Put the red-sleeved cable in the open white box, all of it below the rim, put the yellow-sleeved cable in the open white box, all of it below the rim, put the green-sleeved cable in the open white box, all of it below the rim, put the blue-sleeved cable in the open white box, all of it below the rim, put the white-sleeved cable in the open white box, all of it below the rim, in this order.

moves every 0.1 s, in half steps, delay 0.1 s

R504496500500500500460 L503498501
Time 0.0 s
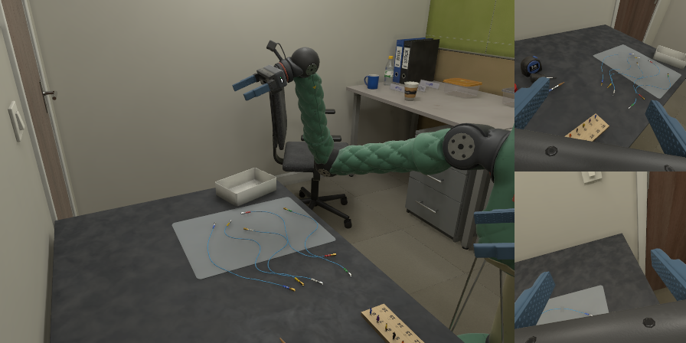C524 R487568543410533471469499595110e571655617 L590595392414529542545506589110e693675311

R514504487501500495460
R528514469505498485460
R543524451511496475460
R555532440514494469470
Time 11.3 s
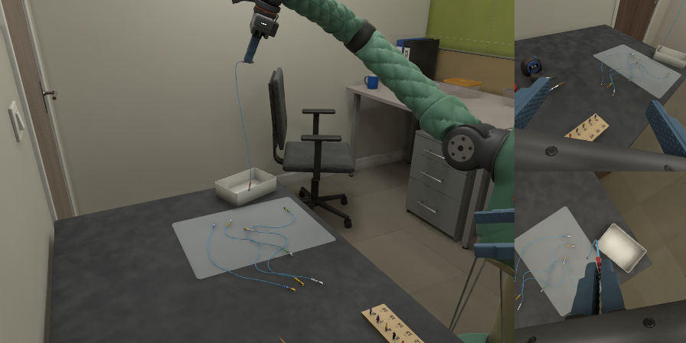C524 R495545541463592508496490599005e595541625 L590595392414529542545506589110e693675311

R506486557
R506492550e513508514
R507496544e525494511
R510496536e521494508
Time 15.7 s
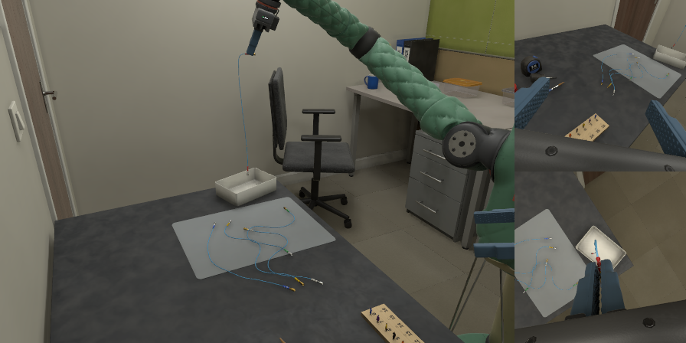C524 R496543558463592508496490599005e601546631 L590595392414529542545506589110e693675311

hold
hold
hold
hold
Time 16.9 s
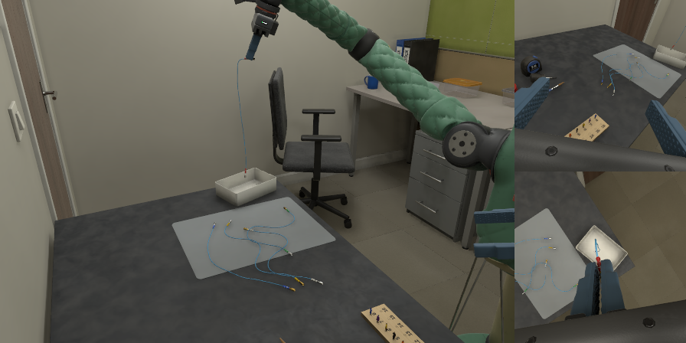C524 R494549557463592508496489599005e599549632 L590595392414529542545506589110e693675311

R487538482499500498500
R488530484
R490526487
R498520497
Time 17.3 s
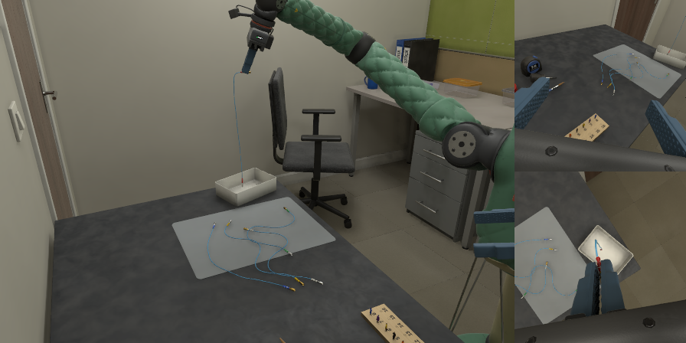C524 R491557554464593508496490599005e596551631 L590595392414529542545506589110e693675311

R506520506
R516518519
R526516529
R537516539e529520525
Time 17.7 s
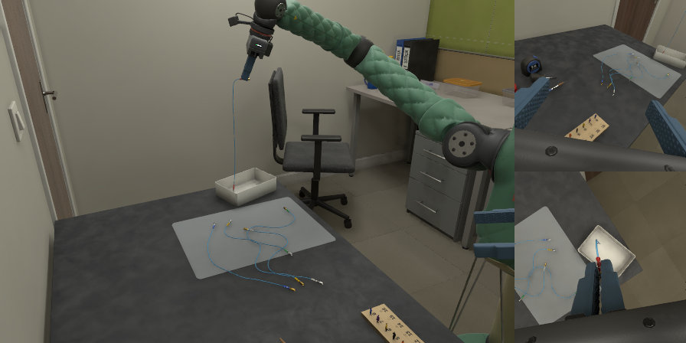C524 R492562556463593508496490599005e597558635 L590595392414529542545506589110e693675311

R544514548e550502526
R553512555502500499500e573480527
R555514558e578484526
R547514553e562498524
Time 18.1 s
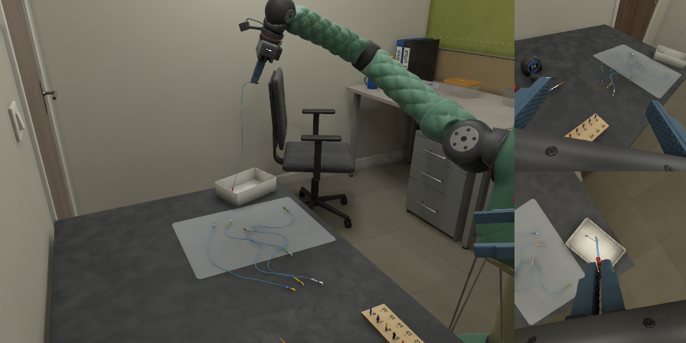C524 R501566566464593508496490599005e613556642 L590595392414529542545506589110e693675311

R536522546e544512520
R522528534499500498500
R511532519
R500534504
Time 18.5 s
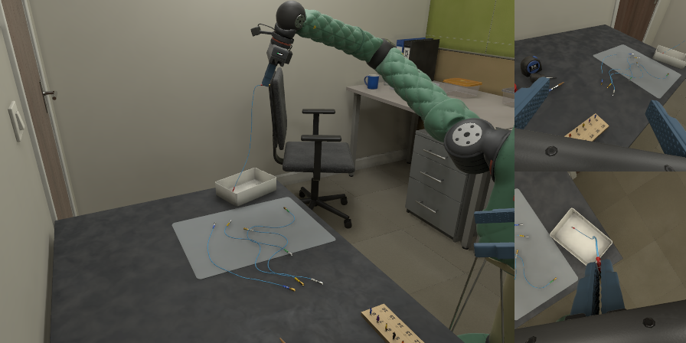C524 R507572575464593507496490599005e622559646 L590595392414529542545506589110e693675311

R493538495502500499500
R484542484
R478546478
R474548471499500498500
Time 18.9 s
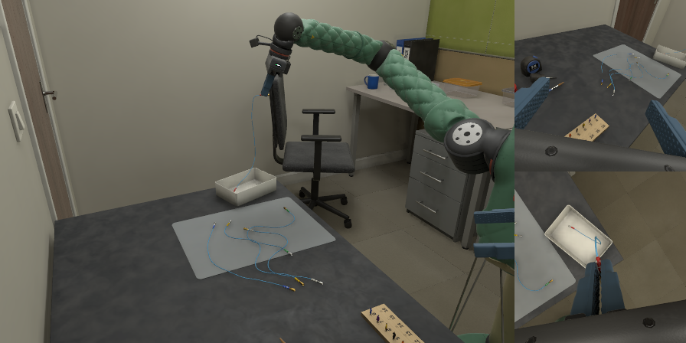C524 R505581573465593508496490599005e618561646 L590595392414529542545506589110e693675311

R472548468
R467552464
R463556461
R462560462500500500500
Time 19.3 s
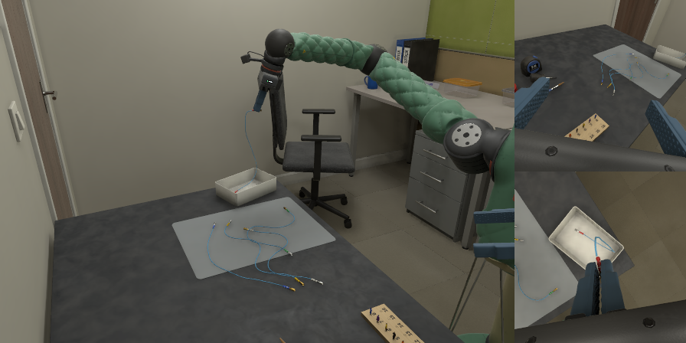C524 R498592567466594508495490599005e609565644 L590595392414529542545506589110e693675311

R462564462
R462568467e432550482
R461568472499500498500
R461568477
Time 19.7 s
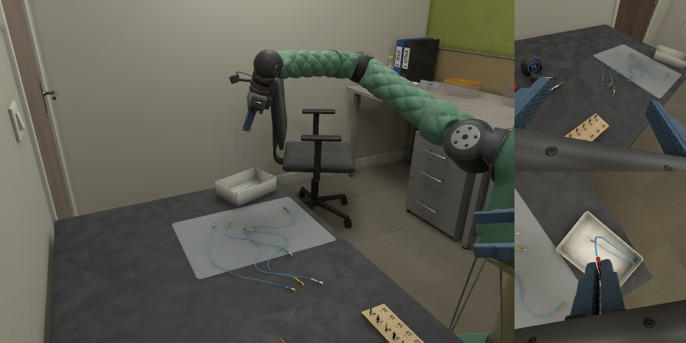C524 R489606559467594508495490599005e597573641 L590595392414529542545506589110e693675311

R462568478
R468568481
R476564486500500500500
R485564490
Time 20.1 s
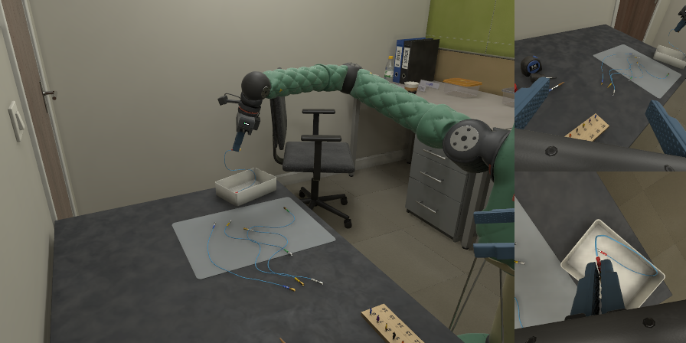C524 R481622555468594507495491599005e589581638 L590595392414529542545506589110e693675311

R493560492
R507558496499500498500
R517552502
R527548507
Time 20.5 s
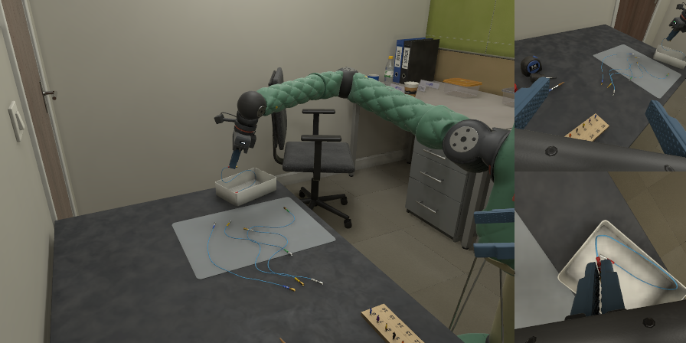C524 R480635554469595507495491599005e589581638 L590595392414529542545506589110e693675311

R535546512
R543544519
R548546523499500498500
R552550530
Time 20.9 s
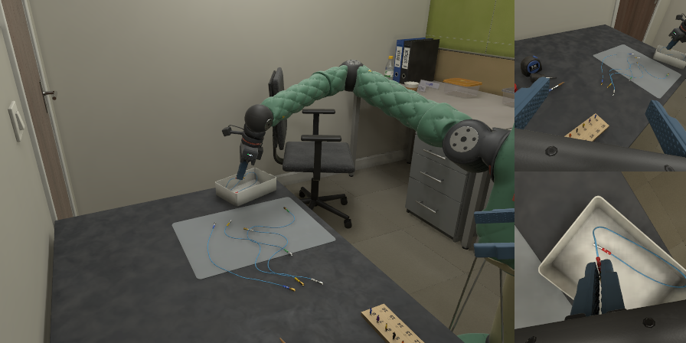C524 R487646557469595507495491599005e596572640 L590595392414529542545506589110e693675311

R550550531
R542542529
R530528520
R517512509
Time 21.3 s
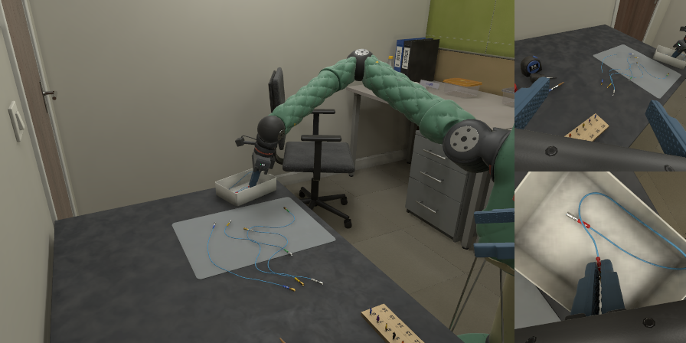C524 R496656563469595507495491600005e602565641 L590595392414529542545506589110e693675311

R506502503
hold
hold
hold
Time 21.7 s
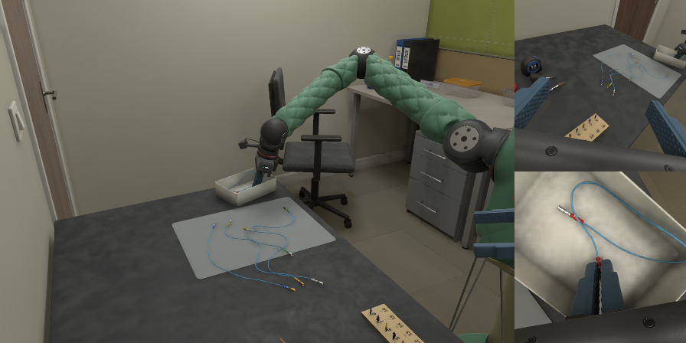C524 R497657564469595507495491600005e603565641 L590595392414529542545506589110e693675311

hold
R502494499
R500494500
hold
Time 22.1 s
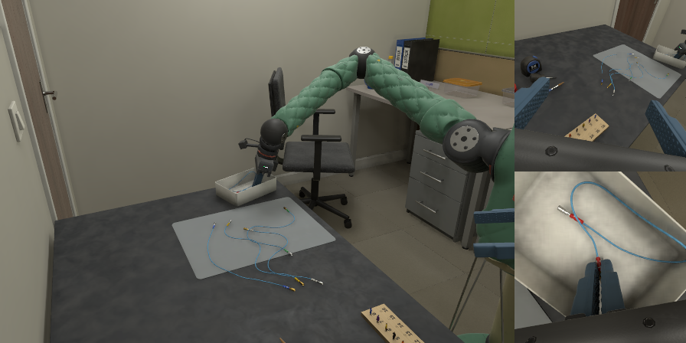C524 R497657564469595507495491600005e602565641 L590595392414529542545506589110e693675311

hold
hold
hold
hold
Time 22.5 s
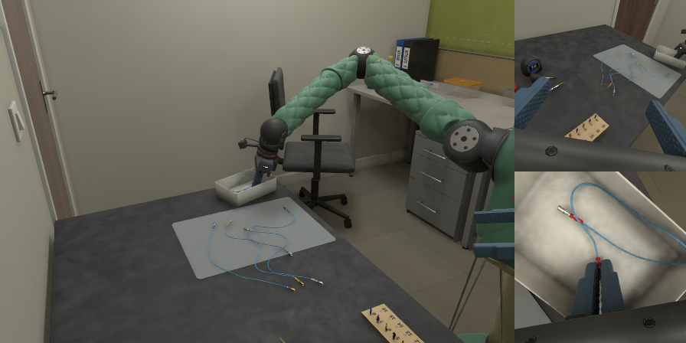C524 R496657564469595507495491600005e602565641 L590595392414529542545506589110e693675311

hold
hold
R502496499
hold
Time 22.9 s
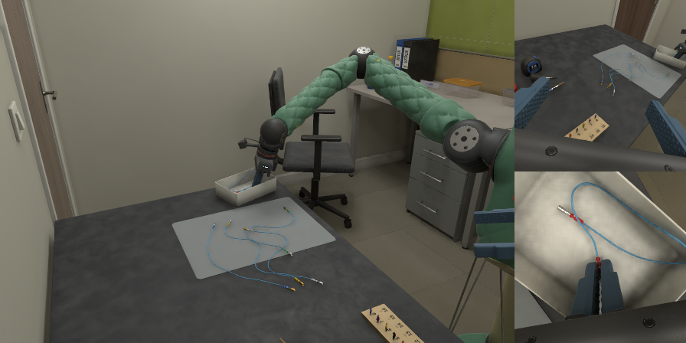C524 R496657564469595507495491600005e602565641 L590595392414529542545506589110e693675311

hold
hold
hold
hold
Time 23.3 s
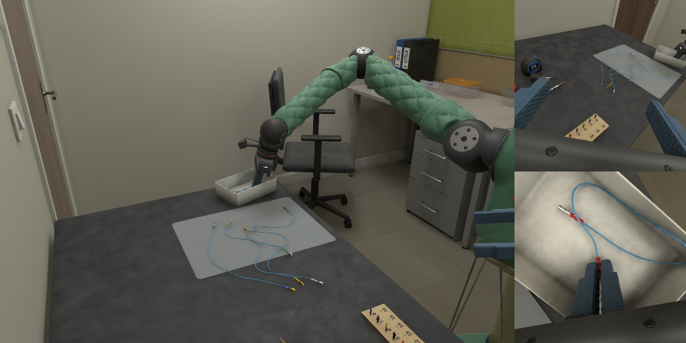C524 R496657564469595507495491600005e602565641 L590595392414529542545506589110e693675311

hold
hold
R503496501500500500512
hold
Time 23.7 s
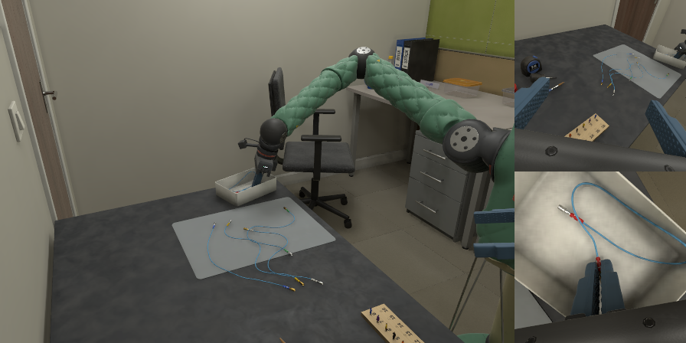C524 R496657564469595507495491600005e602565641 L590595392414529542545506589110e693675311

hold
hold
hold
hold
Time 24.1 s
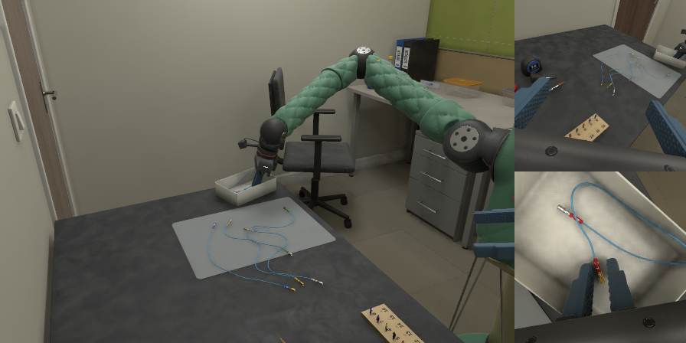C524 R496657564470595507495491600017e602565641 L590595392414529542545506589110e693675311

R503492498
R503474498500494500500
R505448497497488499500
R507422496497482499500e520494507
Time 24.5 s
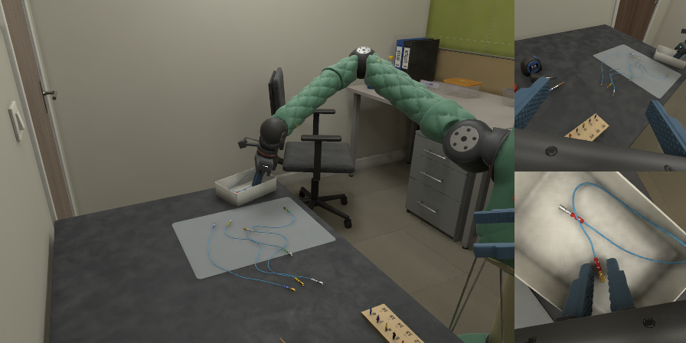C524 R497654564470595506492491599017e604563641 L590595392414529542545506589110e693675311

R506408490497478499517
R498412469497478499500
R489430442497476499500
R478468415497476499500
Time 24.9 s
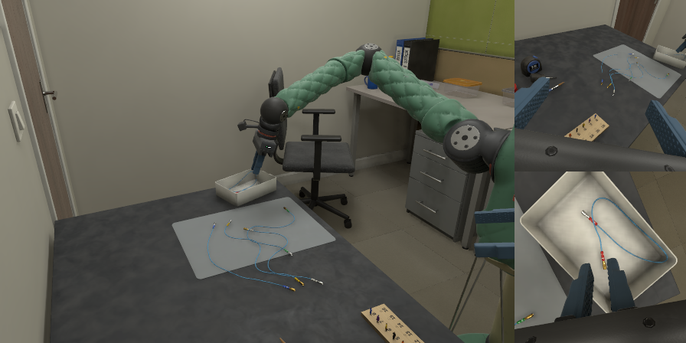C524 R496637559470595499477494597034e605564642 L591594392414529541545506589110e693675311

R471500403496476500500
R467516396496474500500
R470518397496474500500
R474518404496476500500
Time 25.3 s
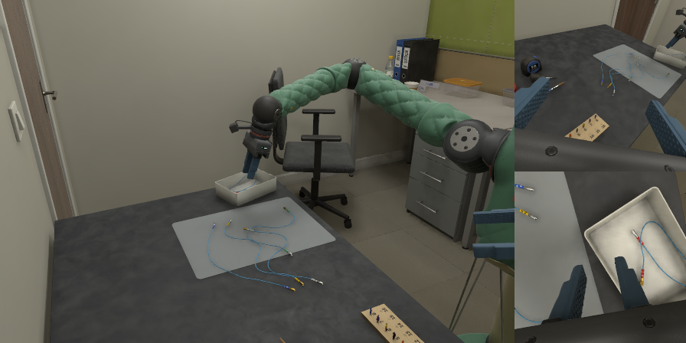C524 R490637539471595491460496591034e587584638 L590595392414529542545506589110e693675311

R476520412496478500500
R477524416497480499500
R477532416497480499500
R482534425498480501500
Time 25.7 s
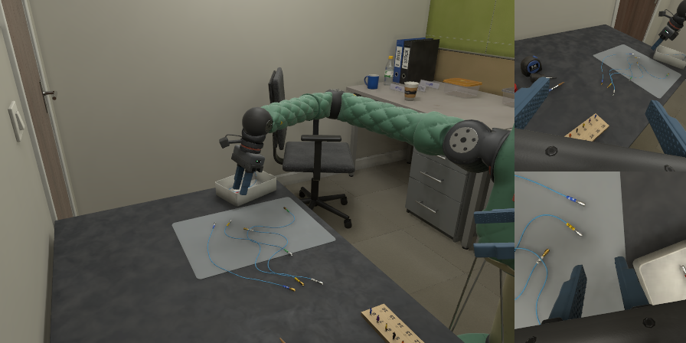C524 R484642521474595484446499584034e570614628 L590595392414529541545506589110e693675311

R488526444498484501500
R494514469498492501500
hold
hold
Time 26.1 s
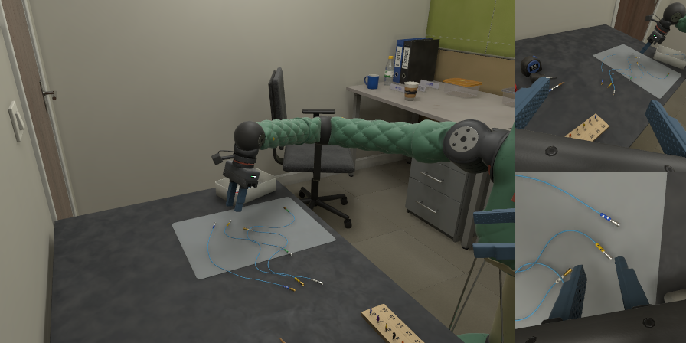C524 R481648510476595481438500579034e565625622 L590595392414529542545506589110e693675311

hold
hold
R503496501
R504496500
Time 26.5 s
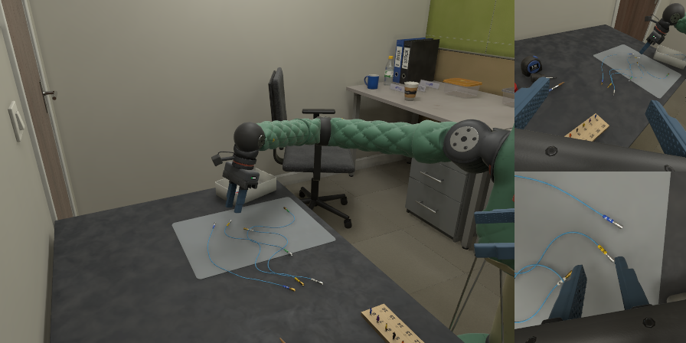C524 R481648510475595481438500579034e565625622 L590595392414529541545506589110e693675311

R505496501
hold
hold
hold
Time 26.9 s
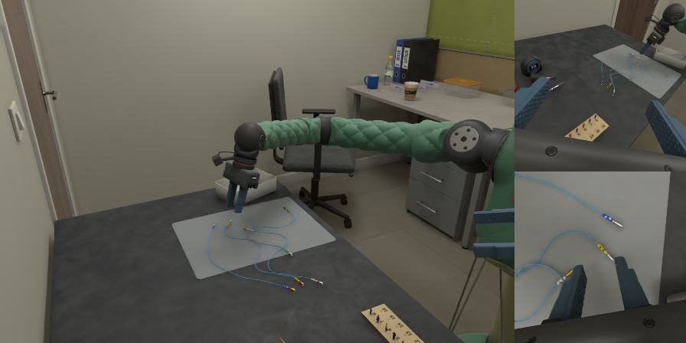C524 R481648511475595481438500579034e565624622 L590595392414529542545506589110e693675311

hold
Re496496498
R503496501e498484501
Re498484501
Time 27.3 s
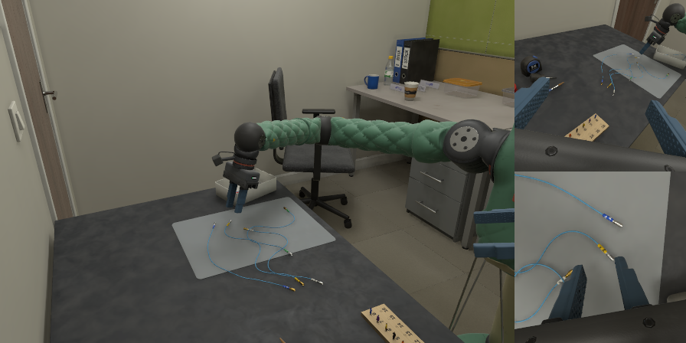C524 R481648511475595481438500579034e565621623 L590595392414529542545506589110e693675311

Re494484497
hold
Re496494498
Re496490498
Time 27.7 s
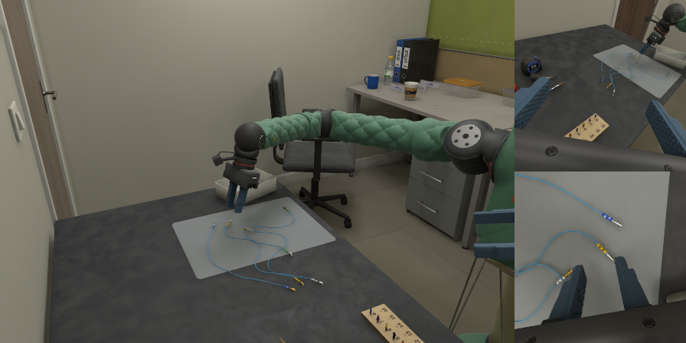C524 R481648511475595481438500579034e566617624 L590595392414529542545506589110e693675311

hold
Re492494493
hold
Re496492498
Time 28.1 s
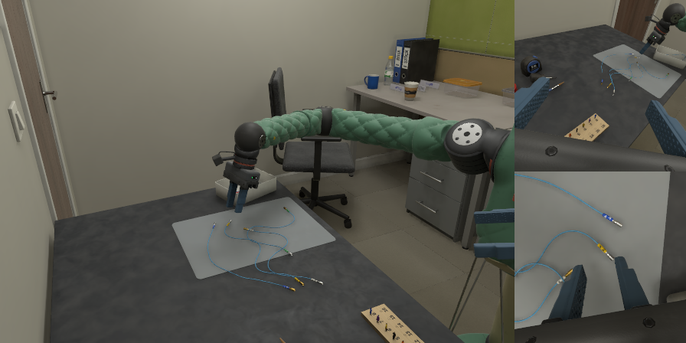C524 R481648511475595481438500579034e566614624 L590595392414529542545506589110e693675311

hold
Re494492497
hold
Re493494495
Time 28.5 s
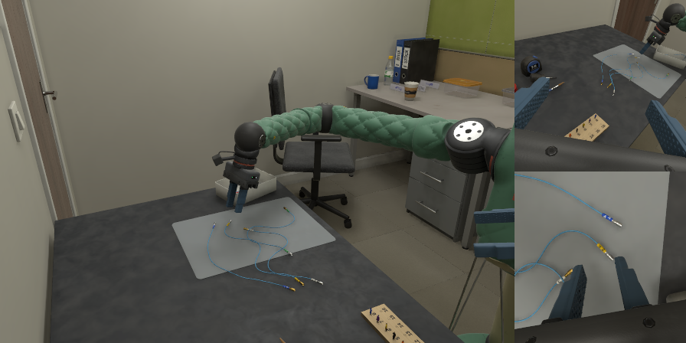C524 R481648511475595481438500579034e566612624 L590595392414529542545506589110e693675311

hold
Re494494497
hold
Re494494497
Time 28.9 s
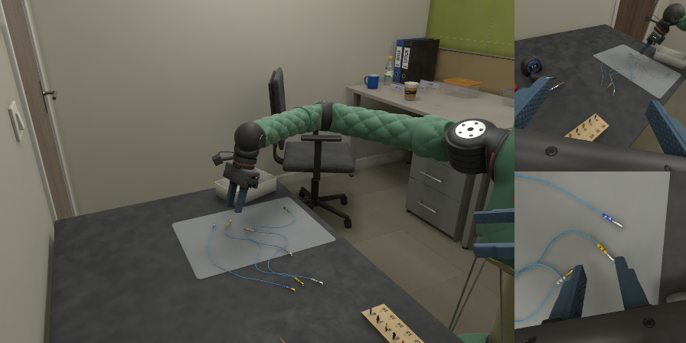C524 R481648511475595481438500579034e566610625 L590595392414529542545506589110e693675311

hold
Re494494494 Le498502501
hold
hold
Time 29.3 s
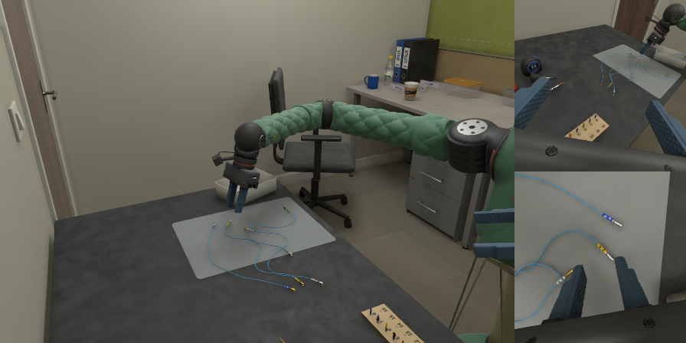C524 R481648511475595481438500579034e566608625 L590595392414529542545506589110e694675311

Re494492494 Le495502503
hold
hold
hold
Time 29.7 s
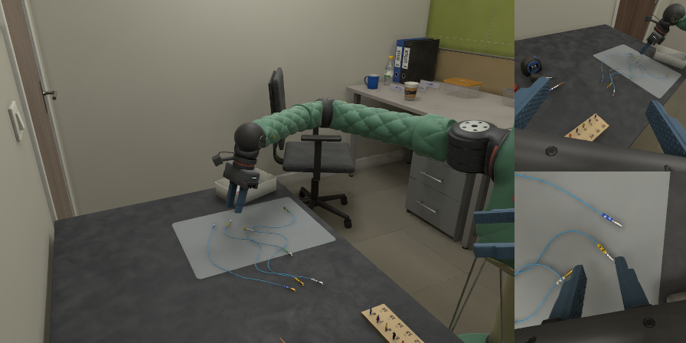C524 R481648511475595481438500579034e567607625 L590595392414529542545506589110e693675311

hold
hold
R490514494500500500496
R477530488
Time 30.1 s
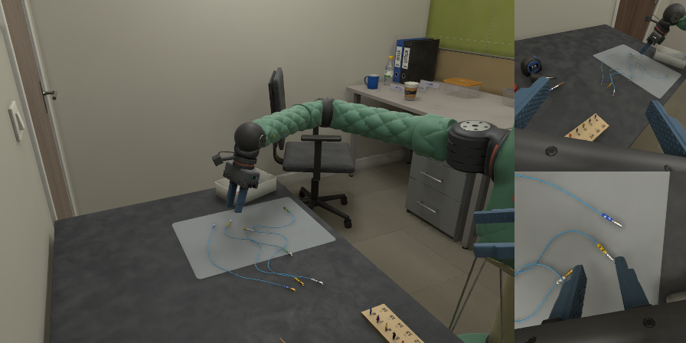C524 R481649510475595481438500579031e566607624 L590595392414529542545506589110e693675311

R477538488
R483536491
R495530496
R499522498
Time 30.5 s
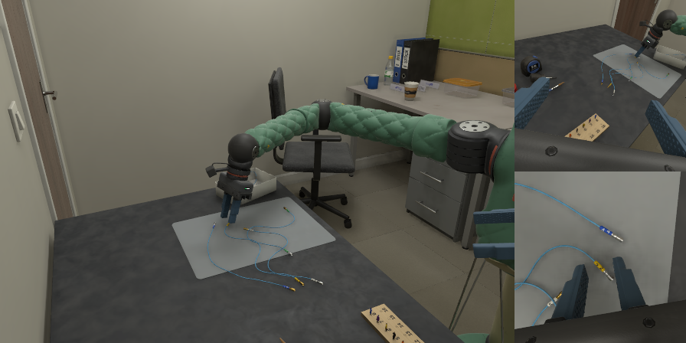C524 R476657509476595481438500579030e564609622 L590595392414529542545506589110e693675311

R503510501
hold
hold
R502498499500500500497
hold
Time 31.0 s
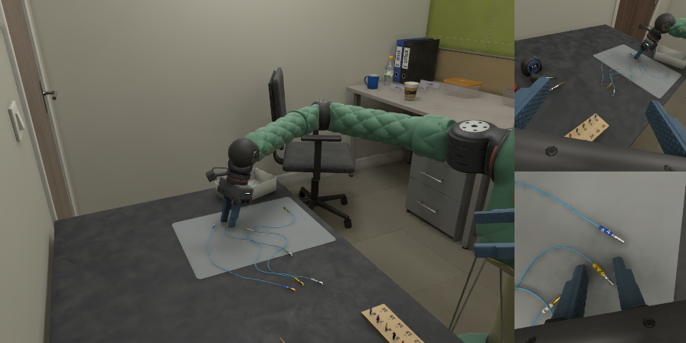C524 R476659509475595481438500579030e564609622 L590595392414529542545506589110e693675311

hold
R502498499500498500497
hold
R502498499500500500497
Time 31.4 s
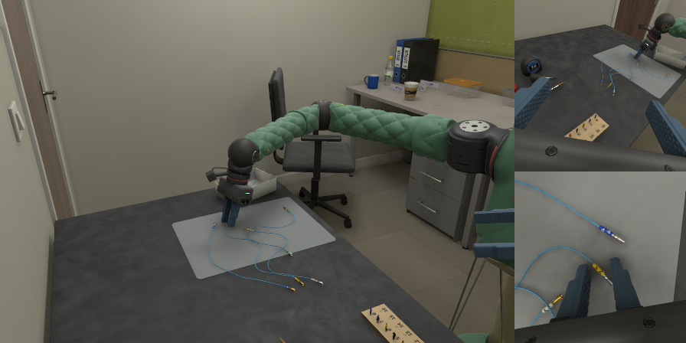C524 R477659509476595481438500578024e564609622 L590595392414529542545506589110e693675311

hold
R502498499500500500497
hold
R502498499498500501497
